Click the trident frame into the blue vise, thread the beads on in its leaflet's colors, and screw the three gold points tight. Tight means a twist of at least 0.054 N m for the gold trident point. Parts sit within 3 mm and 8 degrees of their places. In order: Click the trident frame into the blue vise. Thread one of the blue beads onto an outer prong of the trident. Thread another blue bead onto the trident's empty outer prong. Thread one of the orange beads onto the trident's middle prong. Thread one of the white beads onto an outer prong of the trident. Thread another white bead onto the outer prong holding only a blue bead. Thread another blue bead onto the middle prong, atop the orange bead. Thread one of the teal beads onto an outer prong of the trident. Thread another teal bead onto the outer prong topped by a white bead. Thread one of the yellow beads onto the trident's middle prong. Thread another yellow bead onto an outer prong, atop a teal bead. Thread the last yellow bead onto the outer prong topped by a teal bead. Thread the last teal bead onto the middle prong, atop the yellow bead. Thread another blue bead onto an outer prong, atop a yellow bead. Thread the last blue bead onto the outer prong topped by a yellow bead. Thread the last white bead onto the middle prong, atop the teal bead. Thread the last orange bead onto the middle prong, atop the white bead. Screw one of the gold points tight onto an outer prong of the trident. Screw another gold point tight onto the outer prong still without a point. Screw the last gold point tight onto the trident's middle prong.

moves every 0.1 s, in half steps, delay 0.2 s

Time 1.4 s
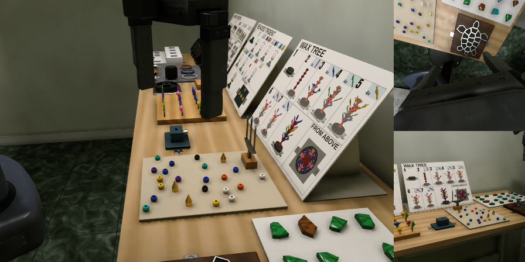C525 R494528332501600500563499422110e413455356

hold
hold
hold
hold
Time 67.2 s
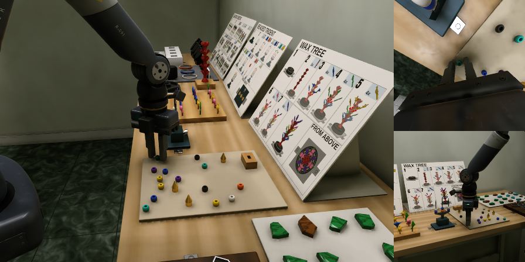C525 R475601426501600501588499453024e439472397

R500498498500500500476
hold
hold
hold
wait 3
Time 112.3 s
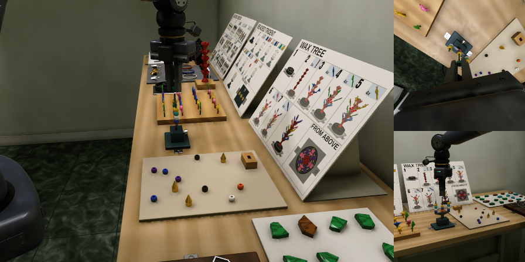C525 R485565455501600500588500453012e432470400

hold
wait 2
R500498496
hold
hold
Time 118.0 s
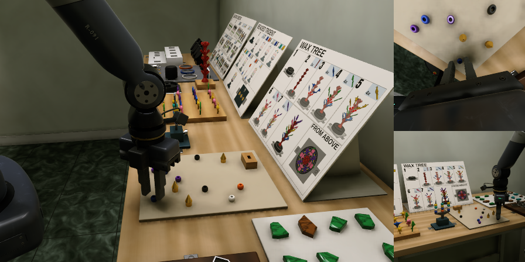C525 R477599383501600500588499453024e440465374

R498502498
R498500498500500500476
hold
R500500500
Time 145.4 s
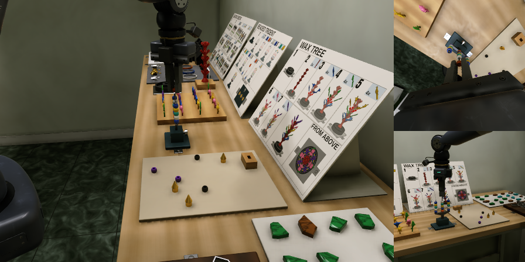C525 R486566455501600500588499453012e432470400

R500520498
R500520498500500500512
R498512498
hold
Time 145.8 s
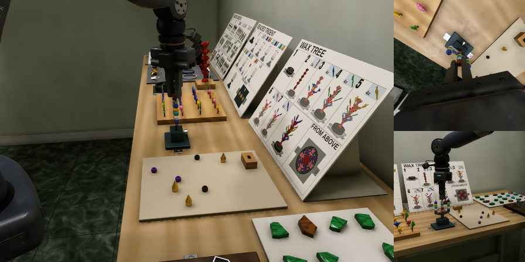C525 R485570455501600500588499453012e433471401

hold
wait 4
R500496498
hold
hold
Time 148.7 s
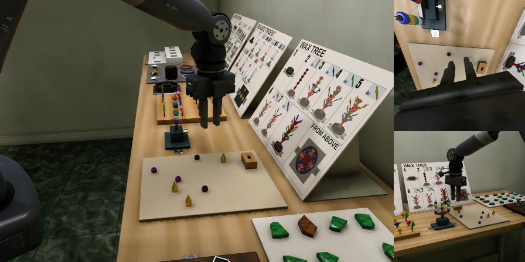C525 R510581429500600500587500550024e448477393

R521530473500470500500
R517532479500478500500
R510532488500488500500
R502526494500494500500
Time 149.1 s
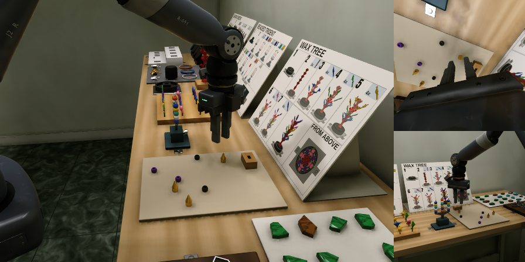C525 R516588423501600501570499571024e454481392

R500514498500498498500
hold
hold
hold
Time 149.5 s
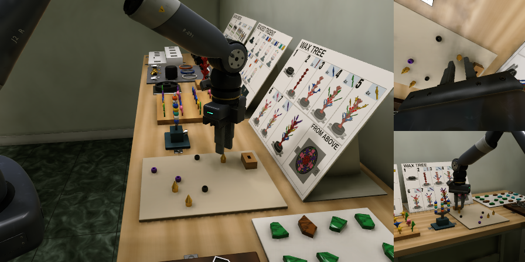C525 R517593422501600501566499575024e457483392

hold
R498506500
R498516500
R498526498
R498530498
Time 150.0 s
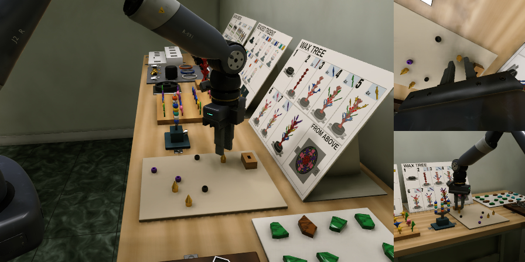C525 R517595422501600501566499575024e457484392

R498524498
R498516498
R498508498
hold
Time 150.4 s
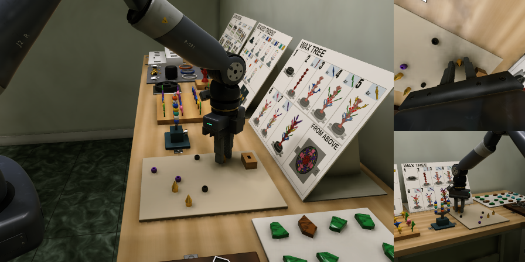C525 R517600422501600501566499575024e459487393

hold
R500498500500500500476
hold
hold
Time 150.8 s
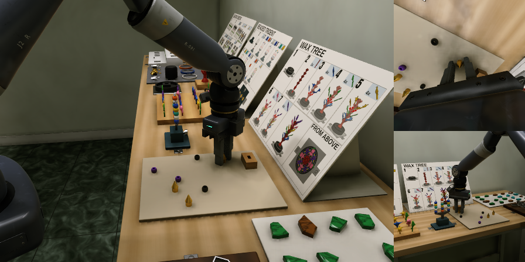C525 R517601422501600501566499575024e459487394

R498498498
hold
hold
R498486500
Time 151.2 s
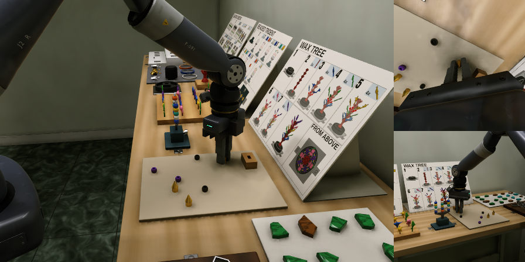C525 R517601422501600500566499575012e459487394

R496472502500498500500
R488460510500488500500
R481454523500476500500
R473454531500468500500
R469458535500464500500
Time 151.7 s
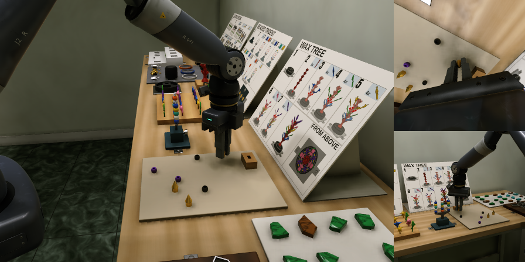C525 R516596423501600501563499578012e457484393

R471460535500464500500
R471460535500464500500
R471462535500464500500
R469460537500462500500
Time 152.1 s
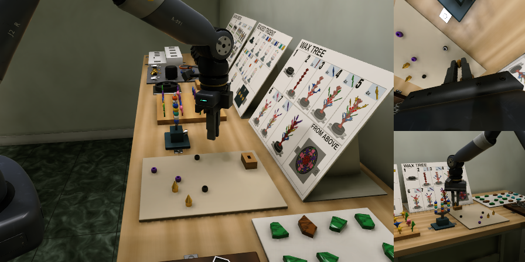C525 R510587431501600500541499591012e450479395

R469460535500464500500
R471460535500464500500
R471460535500464502500
R471460535500464502500
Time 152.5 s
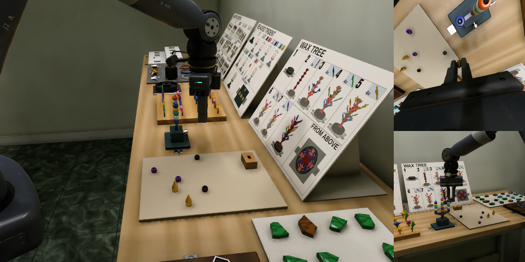C525 R503578439501600500514500599012e444476397

R469460535502464500500
R469462535502464500500
R469464535500464500500
R467470537500464500500
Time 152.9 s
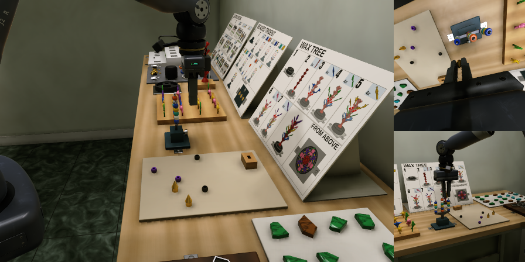C525 R497570447501600500486500599012e439473399

R468478541500464500500
R468486541500464500500
R469500537500468500500
R473512529500476502500
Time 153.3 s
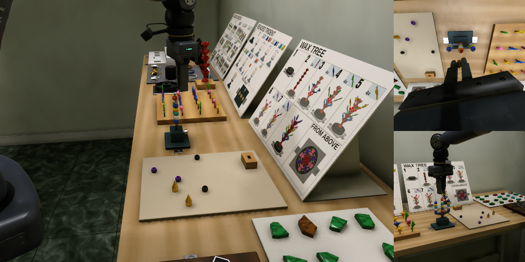C525 R490563456501600500459500591012e435472401

R485520517500486502500
R492522506502494500500
R498514500
hold
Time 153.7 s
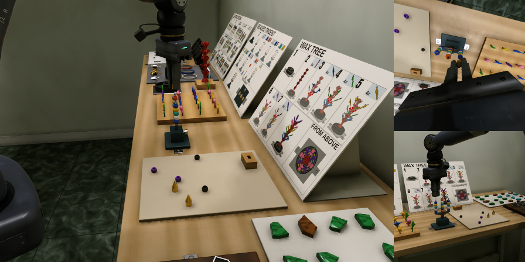C525 R485566463500600500443500582012e433473405

R500498496500500500500
hold
R500500498
R500504498
R500508498
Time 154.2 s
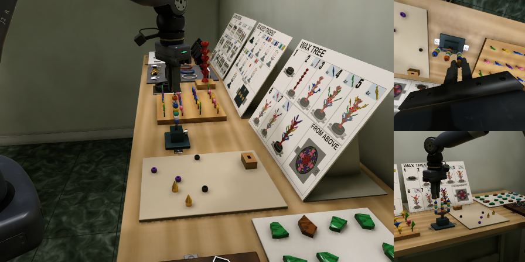C525 R485568463501600501442500582012e434473405

R498510498
R498510498
R498506498
hold
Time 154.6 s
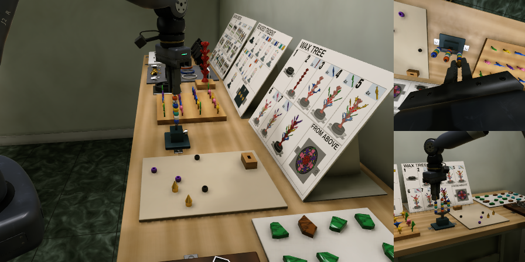C525 R485569463501600501442500582012e434474406

hold
R498502498500546500500
R498502498500592500500
R498502498500610500500
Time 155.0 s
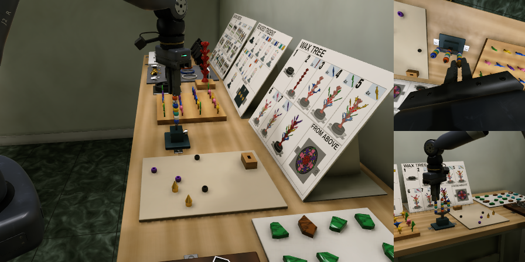C525 R485570463501600501446500584012e434474406

R498502498500610500500
R498502498500612500500
R498502498500612500500
R498502498500610500500
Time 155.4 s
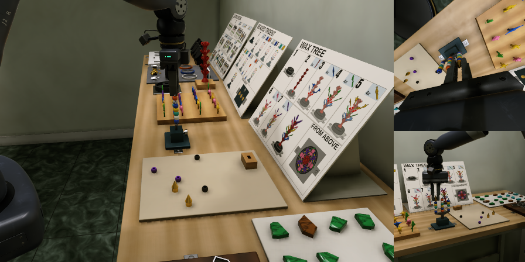C525 R485570463501600500524500597012e434474406

R498502498500610500500
R498502498500612500500
R498502498500612498500
R500502500500612498500
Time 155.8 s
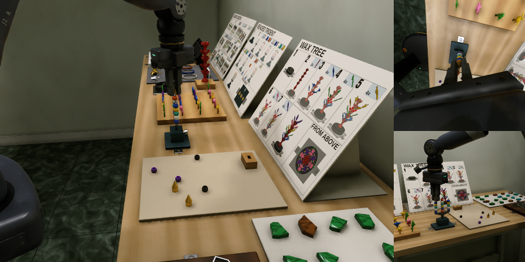C525 R485570463501600500588499548012e434474406

R500502500502612500500
R500502500502610500500
R500502500500610500500
R500502500500610500500
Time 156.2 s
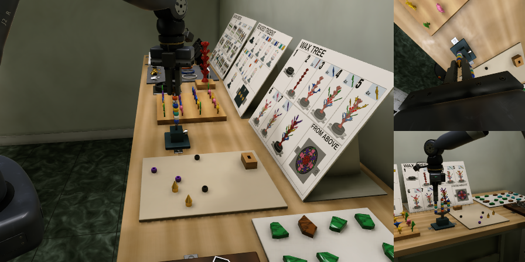C525 R485570463501600500594499467012e434474406

R500502500502612498500
R500502498502612498500
R500502498502612500500
R500502498500610500500
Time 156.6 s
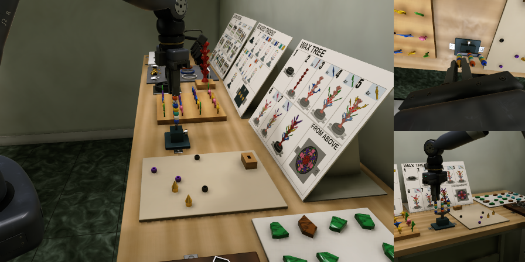C525 R484570463501600500539500408012e434474406

R500502498500610500500
R500502498500612500500
R500502498500612500500
R500502498500610498500
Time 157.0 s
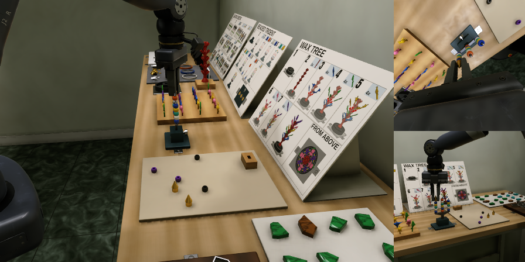C525 R484570463501600500458501409012e434474406

R500502498500612498500
R500502498502612500500
R500502498502612500500
R500502498500610500500
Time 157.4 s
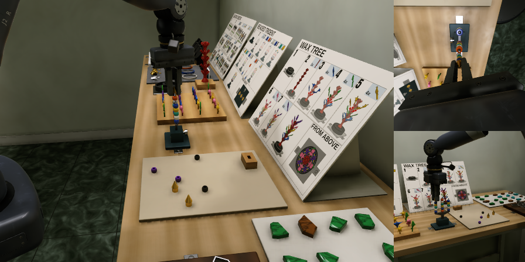C525 R485570463501600500405501470012e434474406

R500502498500604500500
R500502498500564498500
hold
R500502498500504500500
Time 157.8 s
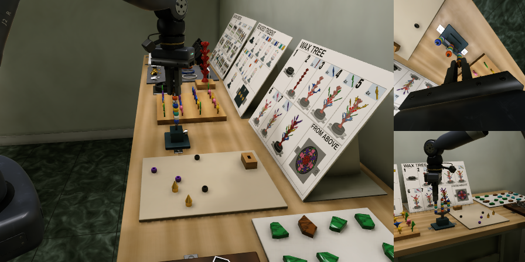C525 R485570463501600501410500544012e434474406

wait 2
R498498498
R498496498
R498494498
hold
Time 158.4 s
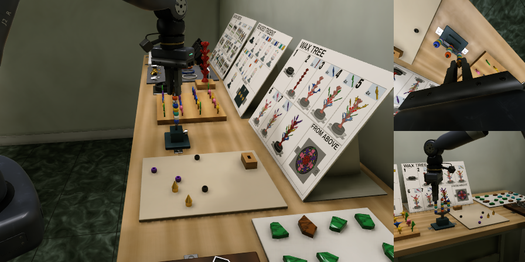C525 R485570463501600500412501548013e434474406

hold
R500494498500500500510
R500494498500500500507
hold
hold
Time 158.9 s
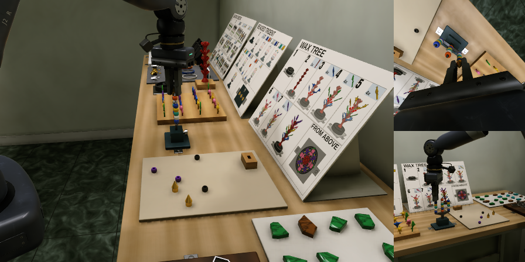C525 R485570463501600500412501548018e434474406

R498500496500476500500
R498500496500432500500
R500500498500400500500
R500500498500390500500
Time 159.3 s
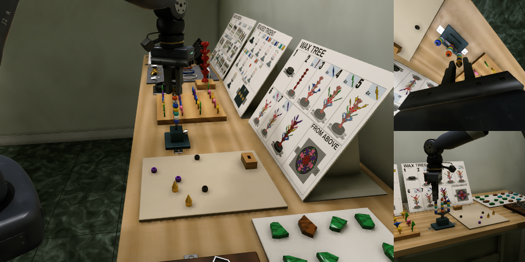C525 R484570463501600500406501535020e434474406

R500500498500390500500
R498498498500392502500
R500498498500390502500
R500498498500390500500
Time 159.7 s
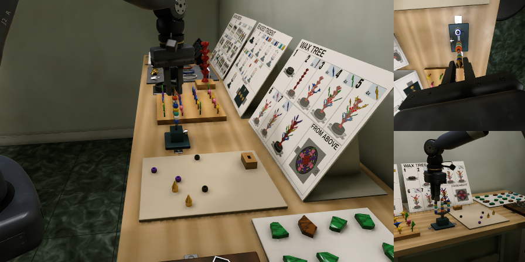C525 R485570463501600501411501455020e434474406

R500500498500390500500
R498500498500390500500
R500498496500390500500
R500498496500388500500
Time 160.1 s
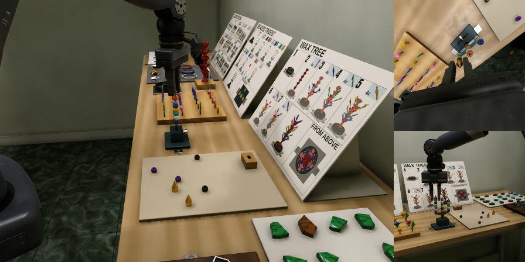C525 R485570463501600500473501404020e434474406

R500498498500390500500
R498500498500392500500
R498500498500390500500
R500498498500390500500
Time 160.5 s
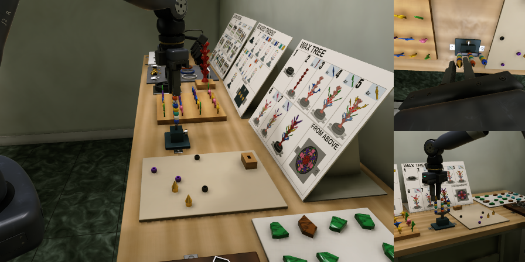C525 R485570463501600501554500416020e434474406

R500498498500390500500
R500498498498390500500
R498498498498390500500
R498500498500390500500
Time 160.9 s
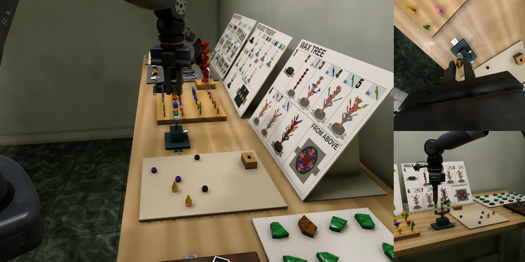C525 R485570463501600501599499483020e434474406

R500500496500390500500
R500498496500390500500
R500498498500390500500
R500498498500390500500
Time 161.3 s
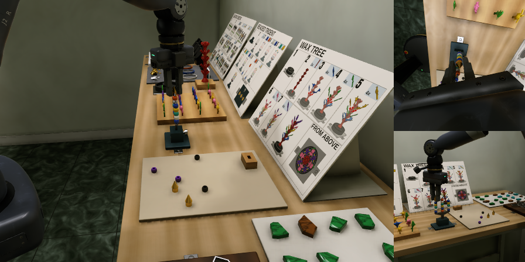C525 R485570463501600500579499562020e434474406

R500498498500390500500
R498498498500392500500
R498500498500390500500
R500500498500390500500
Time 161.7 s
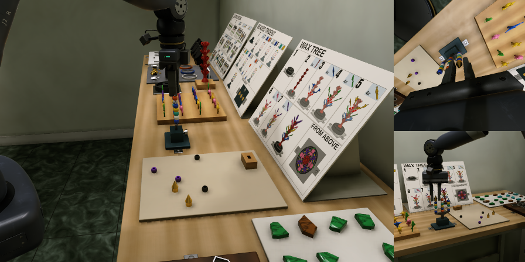C525 R485570463501600500507500600020e434474406

R500498498500414500500
R500498498500458500500
hold
hold
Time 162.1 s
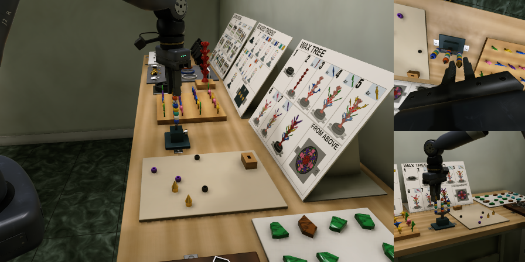C525 R485570463501600500442500581020e434474406

hold
R498498496500500500480
hold
R500498498
hold
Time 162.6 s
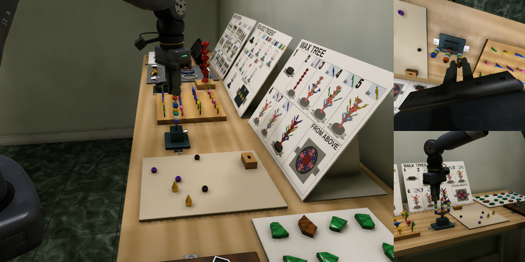C525 R485570463501600500440500580014e434474406

R500498498500526500500
R500498498500570500500
R500498498502600500500
R500498498502608500500
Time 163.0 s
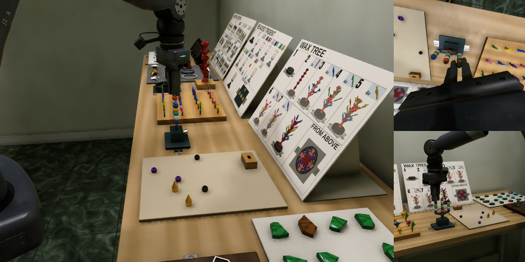C525 R485570463501600500453500589013e434474406

R500498498500610500500
R500498498500610500500
R500498498500610498500
R500498498500610498500
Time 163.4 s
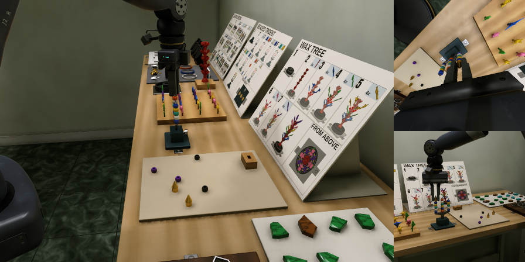C525 R485570463500600500532500595013e434474406

R500498498500610500500
R500498498502612500500
R500498498502610500500
R500498498500610500500
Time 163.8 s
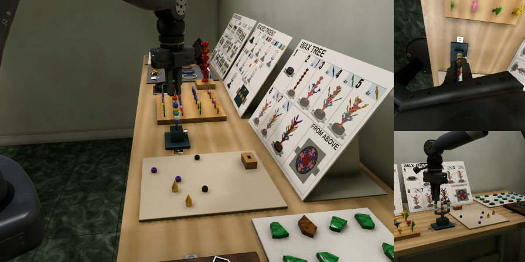C525 R485570463501600500592499539013e434474406

R500498498500608500500
R500498498500610498500
R500498498500612498500
R500498498500612500500
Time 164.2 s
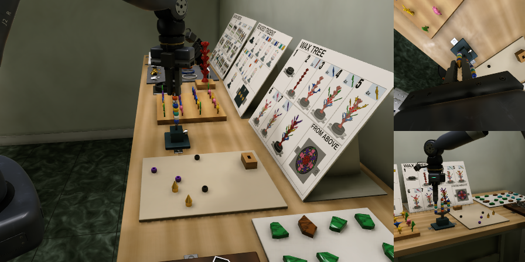C525 R485570463501600500591500458013e434474406

R500498498502610500500
R500498498500608498500
R500498498500610498500
R500498498502610500500
